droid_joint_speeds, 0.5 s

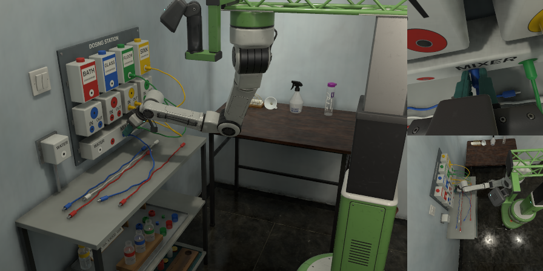R joints 61 31 -74 96 17 -63 21, 941 -135 115, 67 -1 -74, -1 -100 0, 17. Torso joints 534. Base. Camera -59 1290 842, 37 -84 -40, -92 -39 -2

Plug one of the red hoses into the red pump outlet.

[0.11, -0.06, -0.03, 0.18, -0.01, -0.12, -0.06, 0.75, 0.000, 0.000, 0.000, 0.000]
